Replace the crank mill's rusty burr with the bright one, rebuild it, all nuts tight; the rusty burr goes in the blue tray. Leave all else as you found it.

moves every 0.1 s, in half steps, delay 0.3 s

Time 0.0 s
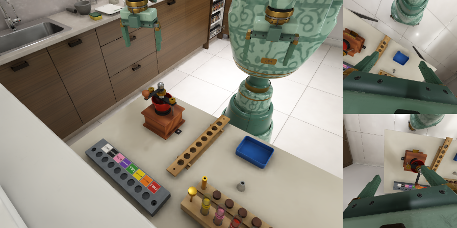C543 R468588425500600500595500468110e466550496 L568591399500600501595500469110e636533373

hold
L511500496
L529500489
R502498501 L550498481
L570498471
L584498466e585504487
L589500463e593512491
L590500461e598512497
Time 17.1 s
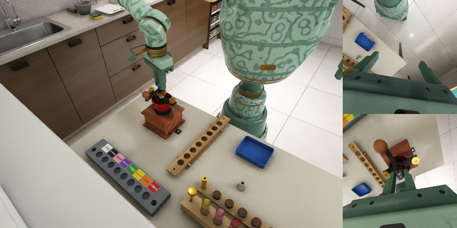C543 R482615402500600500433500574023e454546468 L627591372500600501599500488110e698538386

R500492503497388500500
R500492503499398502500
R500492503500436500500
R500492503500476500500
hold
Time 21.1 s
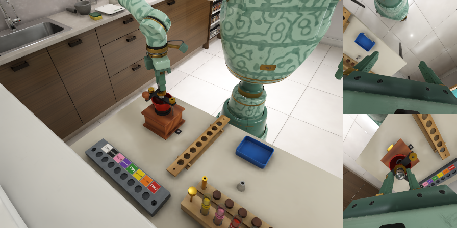C543 R482616402500600500516500401024e454546467 L627591373500600500599500488110e698538386

R500498503500492500500
R500498503500454500500
R500496503500412500500
R502496501500392500500
R500496500498388499500
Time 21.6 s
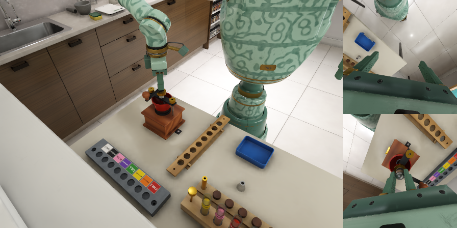C543 R483616402500600500522500402023e454545467 L627591372500600501599500488110e698538386

R500494500498390499500
R500494500500390500500
R502492501500390500500
R502492501500388500500
R502492501498388499500
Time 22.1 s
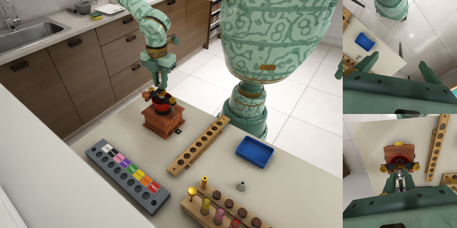C543 R482615402500600500595500468023e454545468 L627591373500600500599500488110e698538386

R502492501498390499500
R502492501499390502500
R502492501499388502500
R502492501500388500500
R502492501500390500500
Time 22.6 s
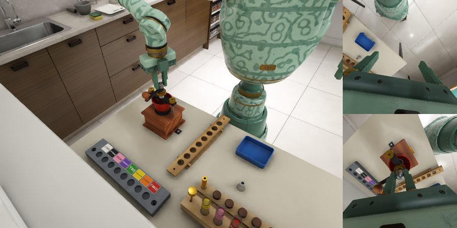C543 R482615402500600500582500558023e454545468 L627591372500600500599500488110e698538386

R502492501498390499500
R503492502498388499500
R503492502500388500500
R503492502500390500500
R503492502498388499500
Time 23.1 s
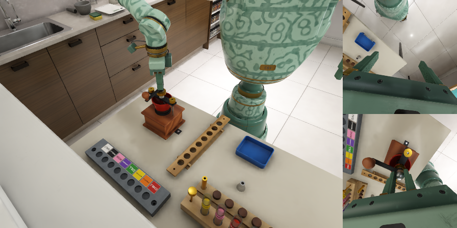C543 R482615402500600500480500598023e454545468 L627591372500600501599500488110e698538386

R503492502498390499500
R503492502500390500500
R503492502500390500500
R502492504498390499500
R502492504498398499500
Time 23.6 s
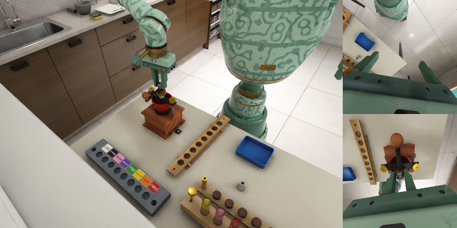C543 R482615402500600500409500542023e454545468 L627591372500600501599500488110e698538386

R502492504500436500500
hold
hold
hold
R500492503500500500512
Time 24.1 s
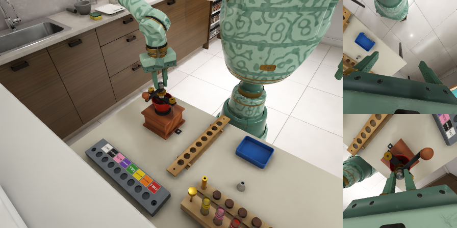C543 R482615402500600500407500463023e454545468 L627591372500600501599500488110e698538386

hold
hold
hold
R500502500500526500500
R502502501500570500500
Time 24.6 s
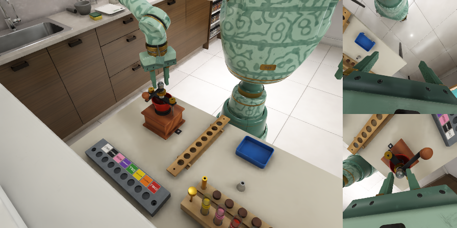C543 R482614402500600499407500463035e454544468 L627591373500600500599500488110e698538386

R502500501500600500500
R502500501500610500500
R500500500501612498500
R499500502501610498500
R499500502502610501500
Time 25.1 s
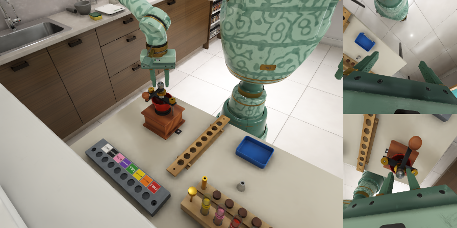C543 R483614402500600499401500517035e454544468 L627591373500600500599500488110e698538386

R502498501502610501500
R502500501500610500500
R500500500500612500500
R500500500500612500500
R500500500500610500500
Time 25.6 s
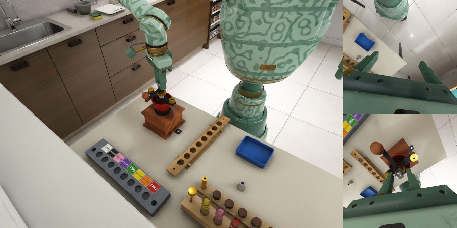C543 R483615402500600500465500594035e454545468 L627591373500600500599500488110e698538386

R499500502500610500500
R499500502500608500500
R502500501500610500500
R502500501500610500500
R500500500500612500500
